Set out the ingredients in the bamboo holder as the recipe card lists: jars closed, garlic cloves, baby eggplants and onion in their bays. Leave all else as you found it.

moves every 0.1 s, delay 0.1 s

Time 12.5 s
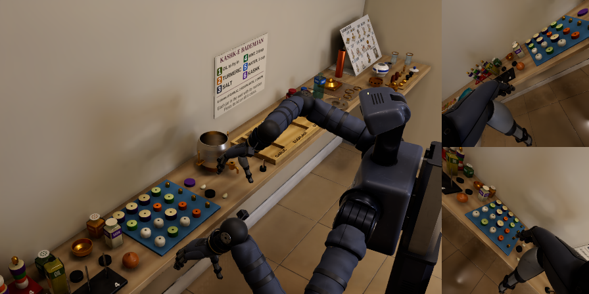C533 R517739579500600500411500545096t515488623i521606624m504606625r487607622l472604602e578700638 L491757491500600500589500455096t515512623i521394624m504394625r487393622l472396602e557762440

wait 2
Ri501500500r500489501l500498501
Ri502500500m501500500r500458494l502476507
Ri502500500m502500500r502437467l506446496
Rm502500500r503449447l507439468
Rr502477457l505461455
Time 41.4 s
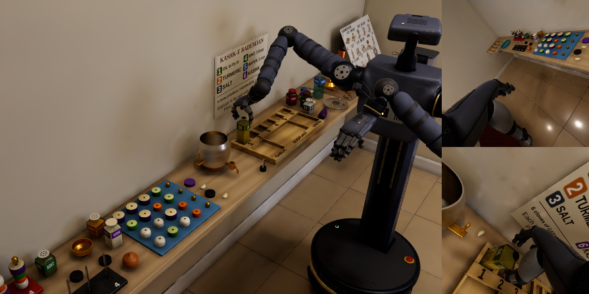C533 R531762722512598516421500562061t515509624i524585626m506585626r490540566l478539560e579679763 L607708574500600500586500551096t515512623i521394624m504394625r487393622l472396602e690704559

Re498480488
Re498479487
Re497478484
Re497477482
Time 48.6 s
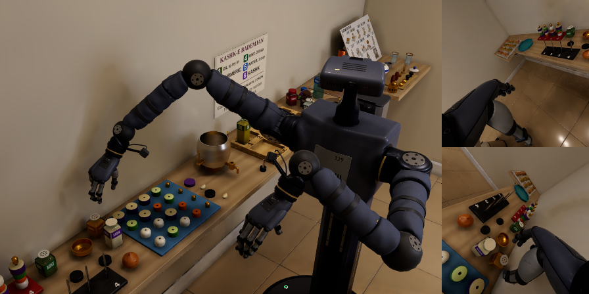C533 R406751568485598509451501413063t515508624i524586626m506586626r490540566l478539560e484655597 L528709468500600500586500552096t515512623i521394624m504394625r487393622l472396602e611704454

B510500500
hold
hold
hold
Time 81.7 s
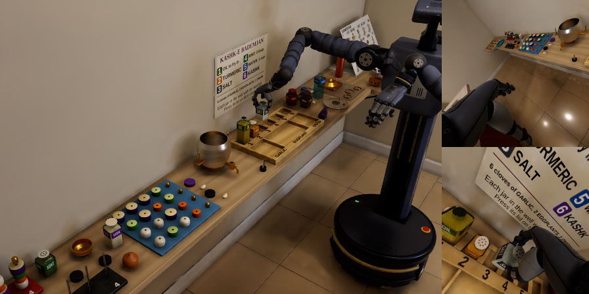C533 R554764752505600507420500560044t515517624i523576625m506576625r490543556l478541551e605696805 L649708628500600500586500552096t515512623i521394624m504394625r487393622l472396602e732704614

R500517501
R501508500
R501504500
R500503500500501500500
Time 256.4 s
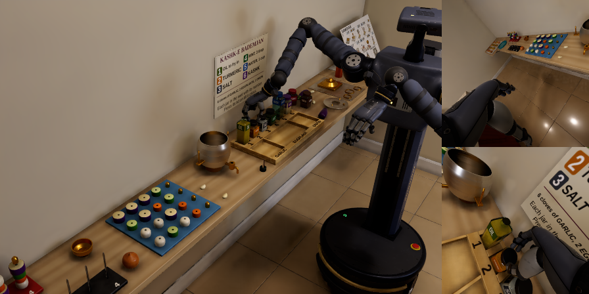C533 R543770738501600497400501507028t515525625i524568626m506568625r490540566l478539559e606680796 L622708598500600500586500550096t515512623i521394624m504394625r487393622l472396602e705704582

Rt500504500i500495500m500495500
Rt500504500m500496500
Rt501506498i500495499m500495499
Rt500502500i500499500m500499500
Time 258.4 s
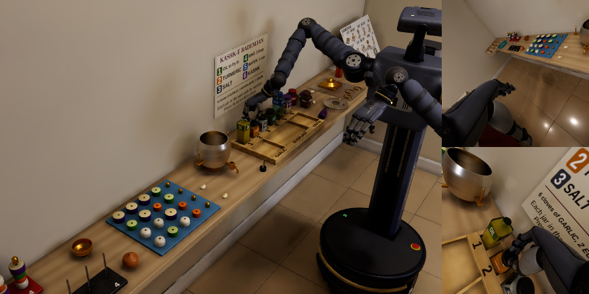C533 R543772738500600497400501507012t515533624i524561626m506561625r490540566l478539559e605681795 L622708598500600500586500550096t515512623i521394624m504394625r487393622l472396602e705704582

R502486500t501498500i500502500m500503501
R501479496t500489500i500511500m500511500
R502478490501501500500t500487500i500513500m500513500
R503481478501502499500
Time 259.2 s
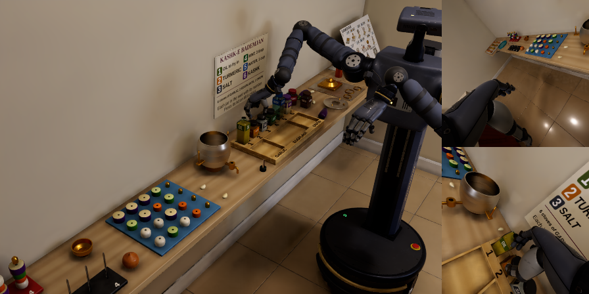C533 R546759721501600500401501511038t515520624i524573626m506574625r490540566l478539559e600683792 L622708598500600500586500550096t515512623i521394624m504394625r487393622l472396602e705704582

R506513455502502500500
R506519456502502500500
R506521457502503500500
R506521457502503500500
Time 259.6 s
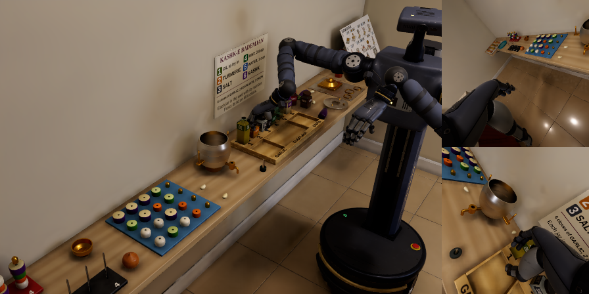C533 R549765702501600503401501515039t515520624i524573626m506574625r490540566l478539559e583699778 L622708598500600500586500550096t515512623i521394624m504394625r487393622l472396602e705704582

R506520456502502500500e478538455
R506519459502502500500e483531455
R505517463502502500500
R504513472501502500500
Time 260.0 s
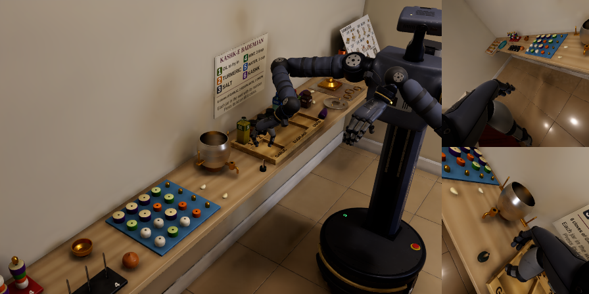C533 R551774683502600506402501519039t515520624i524573626m506574625r490540566l478539559e573716759 L622708598500600500586500550096t515512623i521394624m504394625r487393622l472396602e705704582

R503509481
R502505489
R501502495500500500500
hold
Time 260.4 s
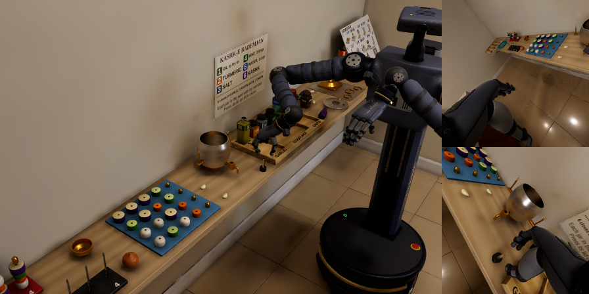C533 R553777676502600507402501520039t515520624i524573626m506574625r490540566l478539559e571722748 L622708598500600500586500550096t515512623i521394624m504394625r487393622l472396602e705704582

R500500500
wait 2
R499504498
R498511496
R498522497
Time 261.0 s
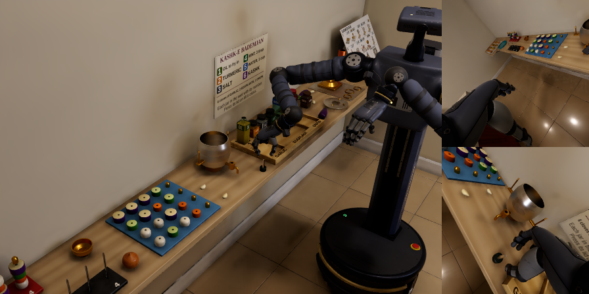C533 R552778675502600507402501520039t515520624i524573626m506574625r490540566l478539559e571723747 L622708598500600500586500550096t515512623i521394624m504394625r487393622l472396602e705704582

R499531499
R500532500
R501528500
R501520500500500501500
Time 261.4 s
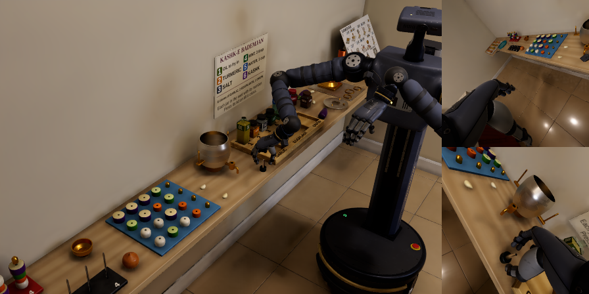C533 R552790674502600507402501520039t515520624i524573626m506574625r490540566l478539559e572727746 L622708598500600500586500550096t515512623i521394624m504394625r487393622l472396602e705704582

R500513500
R500506500
hold
R500500500
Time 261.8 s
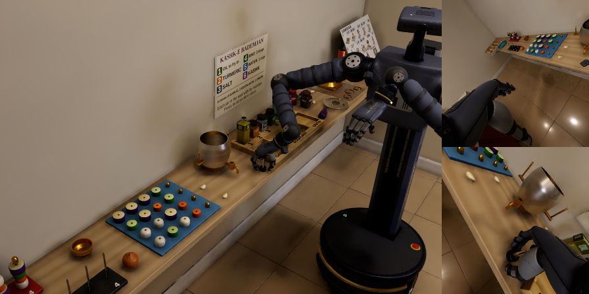C533 R552796674501600507402500520039t515520624i524573626m506574625r490540566l478539559e573729745 L622708598500600500586500550096t515512623i521394624m504394625r487393622l472396602e705704582

Rt500506500i500494500m500495500
hold
Rt500506500i500494500m500495500
Rt500505500i500494500m500495500
Ri500494500m500495500
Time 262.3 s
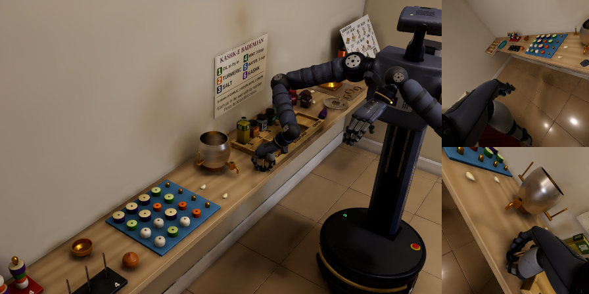C533 R552796674501600507402500520028t515526624i524568626m506569625r490540566l478539559e573729745 L622708598500600500586500550096t515512623i521394624m504394625r487393622l472396602e705704582

Rt500501500i500493500m500495500
Rt500504499i500496499m500498499
Rt501515496i499493498m500495498r500500498l501500498
Rt502525492i498490496m500491496r500500497
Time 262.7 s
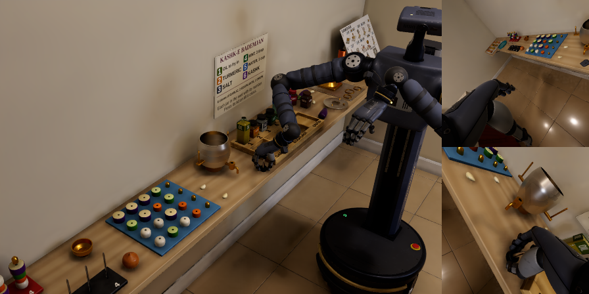C533 R552796674501600507402500520024t515526625i524564626m506565626r490540566l478539559e573729745 L622708598500600500586500550096t515512623i521394624m504394625r487393622l472396602e705704582

Rl501500497
Rt502518495i498491497m500492497r500500497
Rr500500497l501500497
hold
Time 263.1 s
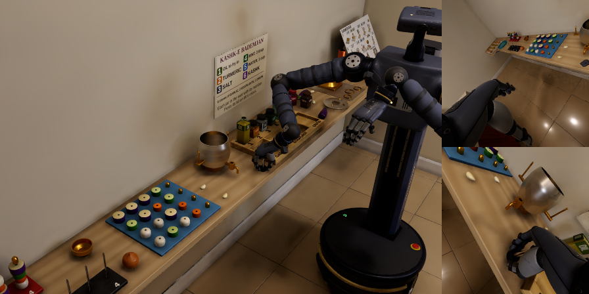C533 R552796674501600507402500520021t515529624i524564625m506565625r490540563l479539557e573729745 L622708598500600500586500550096t515512623i521394624m504394625r487393622l472396602e705704582

Rr500500497l500501498
Rl500500498
R500494501
R500485502r500501498l500501498
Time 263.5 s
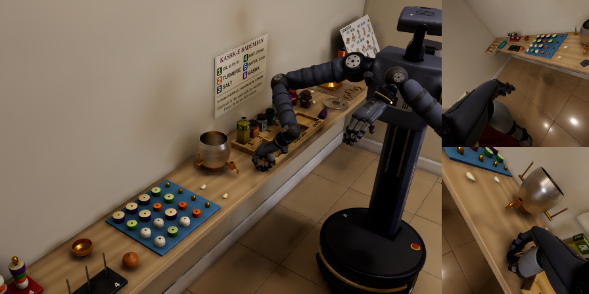C533 R552796674501600507402500520021t515529624i523564625m506565625r490540559l479539553e573729745 L622708598500600500586500550096t515512623i521394624m504394625r487393622l472396602e705704582

R497475508
R492469519
R488466529r500501499l500501499
R486464535
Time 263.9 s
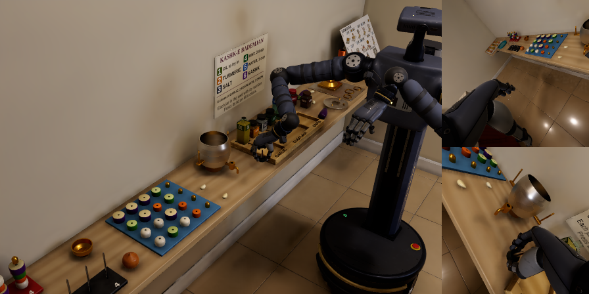C533 R549785680501600507402500520021t516529624i523564625m506565625r490541557l479541552e572724750 L622708597500600500586500550096t515512623i521394624m504394625r487393622l472396602e705704582

R484464538
R484465538t501517495r500501499
R484464538
R484464538
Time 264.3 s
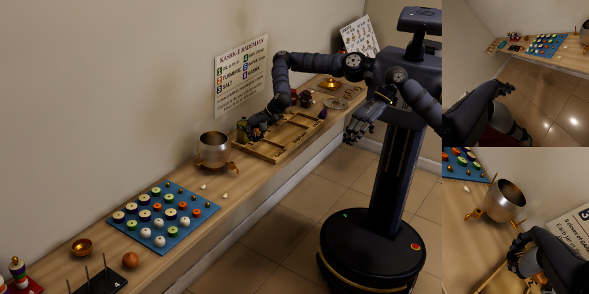C533 R542769697501600507402500520021t515528624i523564625m506565625r490542556l478541551e576710766 L622708598500600500586500550096t515512623i521394624m504394625r487393622l472396602e705704582

R484467540
R483470542
R484479538
R487492530
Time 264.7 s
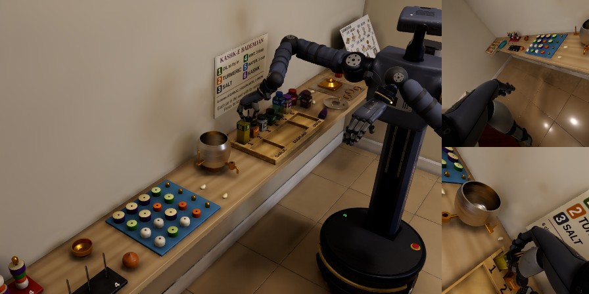C533 R534755714501600507402500520021t515528624i523564625m506565625r490542556l478541551e585696780 L622708598500600500586500550096t515512623i521394624m504394625r487393622l472396602e705704582

R492501520i499492498r499501500
R496504510
R498504504
R499503501
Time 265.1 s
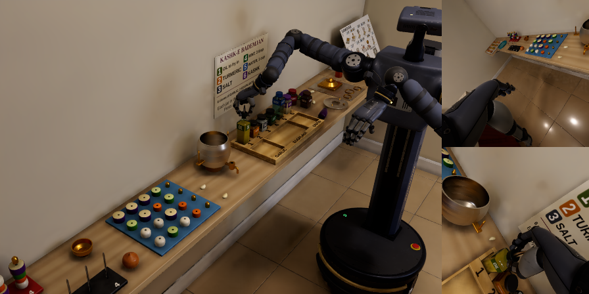C533 R531755722502600507402500520021t515529624i524564626m506565625r490543556l478541551e590691785 L622708598500600500586500550096t515512623i521394624m504394625r487393622l472396602e705704582

R500502501
hold
R500501500
R500501500
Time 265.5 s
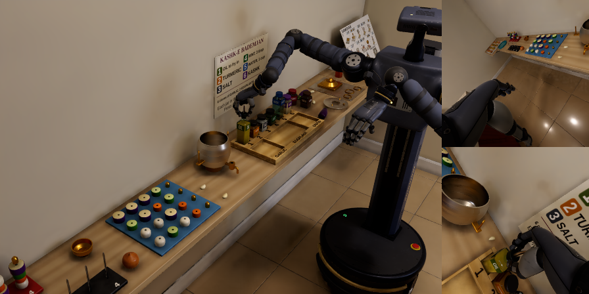C533 R531756722501600507402500520021t515529624i524564626m506565625r490543556l478541551e590691786 L622708598500600500586500550096t515512623i521394624m504394625r487393622l472396602e705704582

hold
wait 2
R501502501
R502504502
R502505501
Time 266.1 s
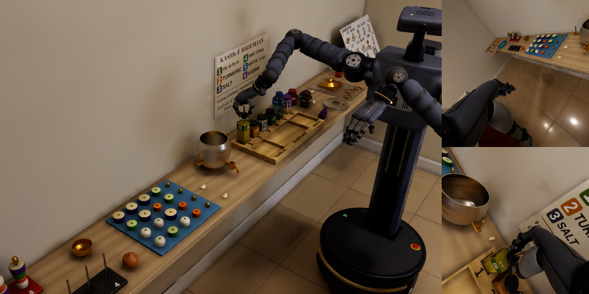C533 R531757722501600507402500520021t515529624i524564626m506565625r490543556l478541551e590691786 L622708598500600500586500550096t515512623i521394624m504394625r487393622l472396602e705704582

R501505500
R500505500
R500505500
R500506499
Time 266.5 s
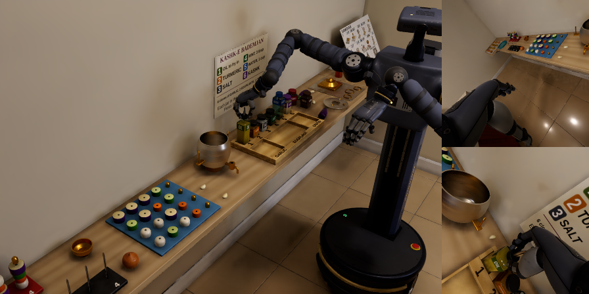C533 R531759723501600507402500520021t515529624i524564626m506565625r490543556l478541551e590691786 L622708598500600500586500550096t515512623i521394624m504394625r487393622l472396602e705704582

R501506500
R501504500
hold
R500500500
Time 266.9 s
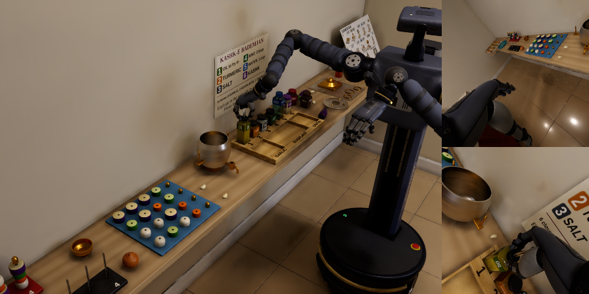C533 R531761723501600507402500520021t515529624i524564626m506565625r490543556l478541551e590691785 L622708598500600500586500550096t515512623i521394624m504394625r487393622l472396602e705704582

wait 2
Rt501508498i499496499m500496499
Rt500499500i500501500m500501500
Rt500498500i500502500m500502500
Rt500497500i500503500m500503500
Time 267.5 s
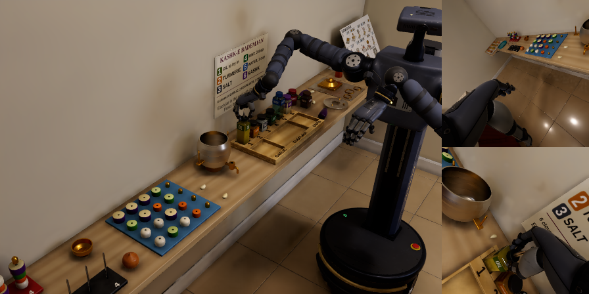C533 R531761723501600507402500520023t515528624i524565626m506566626r490543556l478541551e590691785 L622708598500600500586500550096t515512623i521394624m504394625r487393622l472396602e705704582

Rt500497500i500503500m500503500
Rt500495500i500507500m500505500r500499502l500499501
Ri500505499r501497504l500499503
Rt500498500m500502500r500498506l501497504
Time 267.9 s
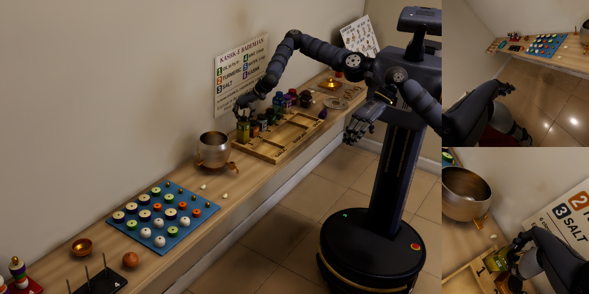C533 R531761723501600507402500520031t515524624i524569626m506570626r490542557l478541551e590691785 L622708598500600500586500550096t515512623i521394624m504394625r487393622l472396602e705704582

Rr500499504l501499505
Ri500499500
R500494501r500500502l500501503
R500485501r500500502l500500502
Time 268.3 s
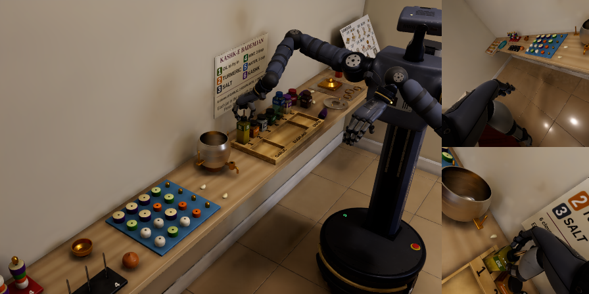C533 R531761723501600507402500520035t515522624i524572625m506573626r490540562l479539557e590691785 L622708598500600500586500550096t515512623i521394624m504394625r487393622l472396602e705704582

R501484501r500500502l500500502
Rr500500502
Rr500500502
hold
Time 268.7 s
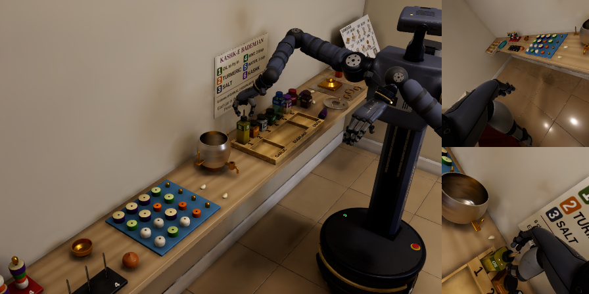C533 R532756723501600507402500520035t515522624i524571625m506572626r490540565l478539559e591690786 L622708598500600500586500550096t515512623i521394624m504394625r487393622l472396602e705704582

hold
hold
Rt500505500i500496500m500494499
Rt500512500i500489500m500487499
Ri500489500m500488500
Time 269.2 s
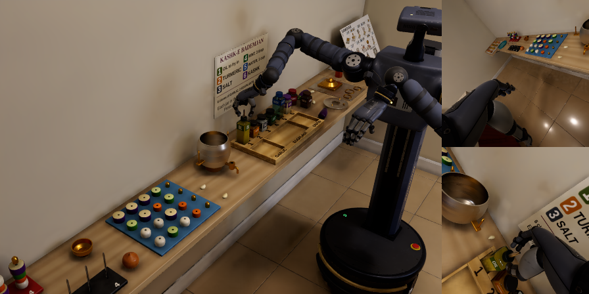C533 R532756723501600507402500520030t515524624i524569625m506569625r490540566l478539559e591690786 L622708598500600500586500550096t515512623i521394624m504394625r487393622l472396602e705704582

Rt500505499i499498500m500498500
Rt502521493i498490497m500491496r500500498l501500498
Rt500502499i500498499m500498499r500500501l501500500
Rt502516494i499490497m500490496r500500499l500500499
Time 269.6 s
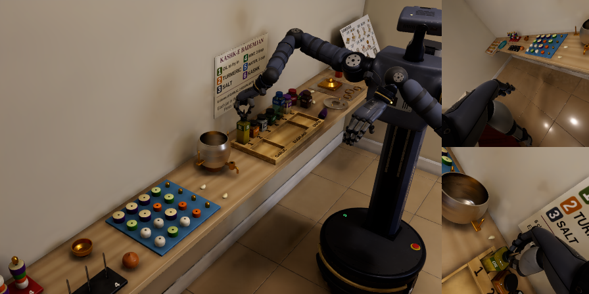C533 R532757723501600507402500520002t516541622i523559624m506558623r490540565l479539558e591690786 L622708598500600500586500550096t515512623i521394624m504394625r487393622l472396602e705704582

Rt504527485i498484494m499485493r500500497l500500498
R500500500t506536477i496480491m499481490r500500497
R500502500t504531480i497483492m499483490r500500497l501501497
R500504500t502520488i495487494m500490495r500500497
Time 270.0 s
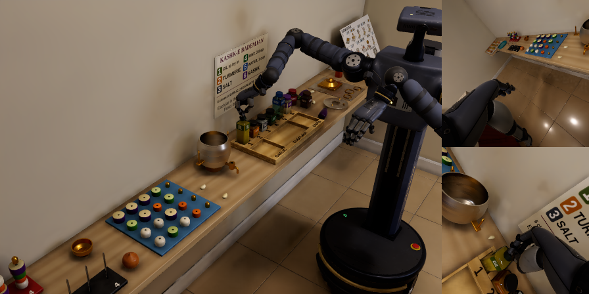C533 R531757723501600507402500520000t517558614i526549621m505545618r490540563l479539557e591690786 L622708598500600500586500550096t515512623i521394624m504394625r487393622l472396602e705704582

R500506500t500500503i496499501m500502503l501501498
R500506500t497471515i501513506m500516510r500499503l500500503
R500505500m501516509
R500503500t499472512i501508503
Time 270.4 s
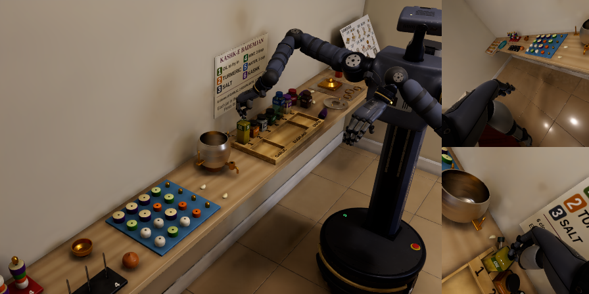C533 R531759723501600507402500520000t516562613i524551623m505545619r490539563l479540556e590690786 L622708598500600500586500550096t515512623i521394624m504394625r487393622l472396602e705704582

Rr500500502l500500502
Rr500501501l500499501
R499501500r500501501
Rt498472511i501508501m500514505r500501501l500499501
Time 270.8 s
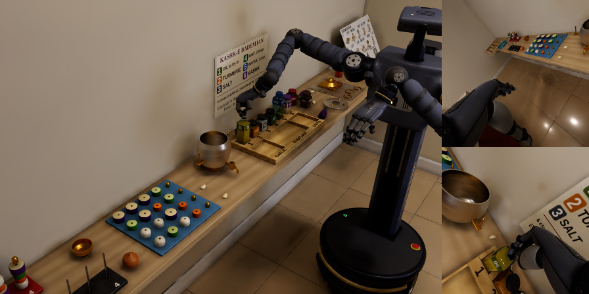C533 R531759723501600507402500520000t516562613i524551623m505545620r490540565l479540559e590690786 L622708598500600500586500550096t515512623i521394624m504394625r487393622l472396602e705704582

Rt497472512i502508501
hold
Rt497473511i502509502
Ri502509503
